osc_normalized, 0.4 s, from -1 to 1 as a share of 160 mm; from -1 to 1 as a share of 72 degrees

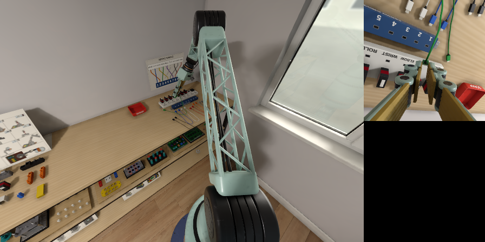R 911 -414 129, 20 38 -90, -32 90 31, 11. Base. Camera 46 161 752, 59 -44 -68, -60 -80 0

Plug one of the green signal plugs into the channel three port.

[0.020, -0.141, -0.098, -0.191, 0.296, -0.084, 1.00, 0.000, 0.000, 0.000]
